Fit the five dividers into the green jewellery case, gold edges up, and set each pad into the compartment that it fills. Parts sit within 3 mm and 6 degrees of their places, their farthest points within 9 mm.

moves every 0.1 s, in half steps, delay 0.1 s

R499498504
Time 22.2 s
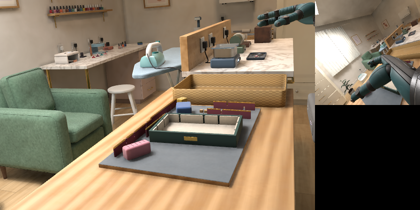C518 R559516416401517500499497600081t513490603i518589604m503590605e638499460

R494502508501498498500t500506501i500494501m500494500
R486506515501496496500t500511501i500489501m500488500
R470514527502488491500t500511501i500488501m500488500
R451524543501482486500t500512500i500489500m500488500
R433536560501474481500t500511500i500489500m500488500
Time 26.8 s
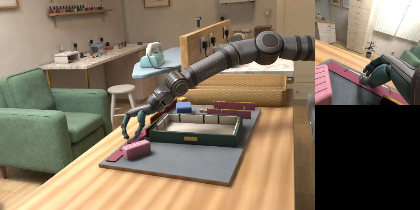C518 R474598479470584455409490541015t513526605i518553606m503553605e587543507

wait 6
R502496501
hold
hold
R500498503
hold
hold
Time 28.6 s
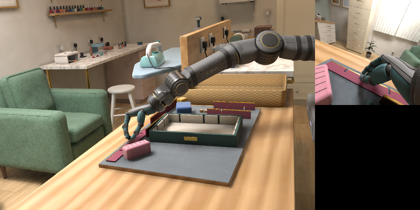C518 R474598479470584455409490541003t513532605i518547606m503547606e587543507

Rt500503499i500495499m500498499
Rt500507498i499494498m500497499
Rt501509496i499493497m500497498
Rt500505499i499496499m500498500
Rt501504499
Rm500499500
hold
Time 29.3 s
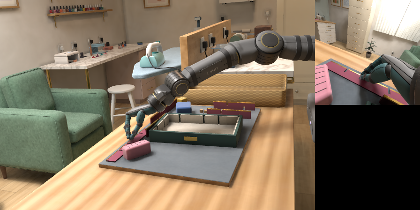C518 R474598479470584455409490541000t512535605i518543606m503541605e587543507

Rt501503499i500497499
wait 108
Ri500498499
R502498501t500502498m500500499
R502490501504502498500t500496500i500504501m500506501
R502478501508502496500t500485500i501515501m500514501
R500460500513502492500t500478501i501519501m500522501
R498448499517502490500t500481500i500519499m500516499
R498448499516502489500m500512499
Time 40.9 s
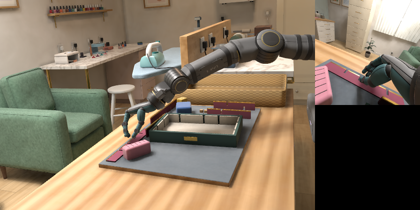C518 R474595479471586459410490542017t512524605i519554607m503553606e587541506

R501458498513502492500t501496500i499506499
R502474501
R502488501504500498500
hold
hold
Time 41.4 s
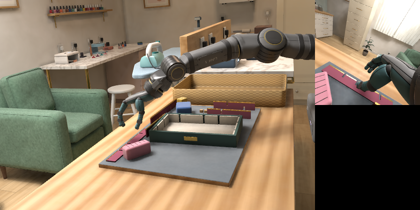C518 R474588479475591466410491542040t513513605i518565606m503565605e587540502

hold
hold
R502498504 B500501500
R504498508 B500503500
R506498512 B501505500
R508498516 B501508500
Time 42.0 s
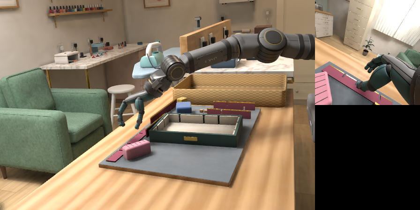C518 R474588479476591466410491542040t513513605i518565606m503565605e587540501

R510498520 B501510500
R514498525 B501511500
R517498528 B502513500
R519500531 B502514500
R518498533e512468524 B502516500
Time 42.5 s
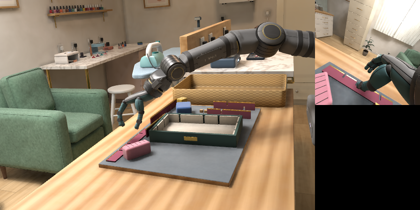C518 R474588479475591466410491542040t513513605i518565606m503565605e586536502

R519498534 B502516500
R521498538 B503517500
R521500538 B503517500
R521500538 B502518500
R520498537 B502517500
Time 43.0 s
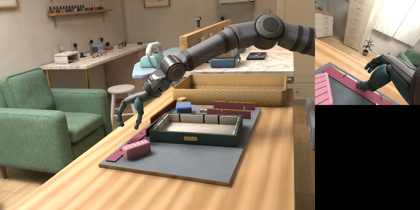C518 R474588479475591466410491542040t513513605i518565606m503565605e585530500

R521498535 B502516500
R518498533 B502515500
R518498533 B502514500
R517498528 B501513500
R514498525 B501511501
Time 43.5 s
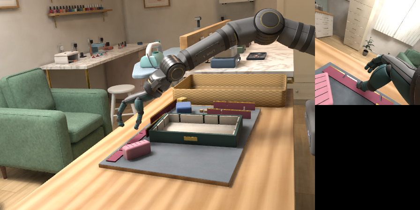C518 R474588479476591466410491542040t513513605i518565606m503565605e584526498

R512498521 B501509500
R510498517 B501507500
B501505500
R504500508
hold
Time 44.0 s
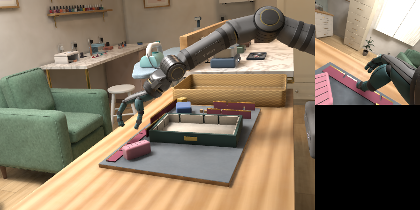C518 R474588478476591466409491542040t513513605i518565606m503565605e584524497

R502500504
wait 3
Rt500499500i500502500m500499500
Rt500493500i499509501m500488494
Rt500484500i497517500m501478481
Rt500479499i496517499m502474466
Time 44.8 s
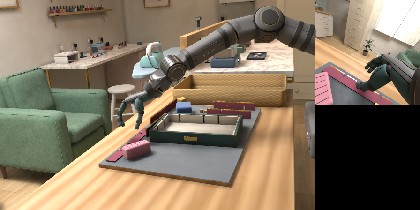C518 R474588479476591466409491542041t513512605i518568606m503563604e584524497

Rt500482498i496515497m502483464
Rm501492478
hold
Rm500500496
hold
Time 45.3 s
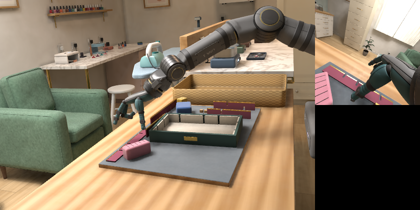C518 R474588479476591466409491542060t513490603i513589604m505536565e584524497

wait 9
R502500501501500498500t500504501i500492500
R502502501504500498500t500508501i500484492
R500504500506500495500t500511496i500482487
R500508500510500493500t500513490i500488488
R500510500513502490500t500512487i500497494
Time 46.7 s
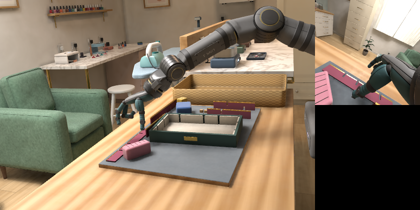C518 R474588479477592468409491541045t513497604i513573598m505537562e583524497

R500510500516502489500t500510489i500497498
R501510498517502488500t500501499
R500510500517500488500t500502501i501494499m500500498
R503512500517500488500t500503498i500499500m500499500
R502512501517500488500t500502497i500499500
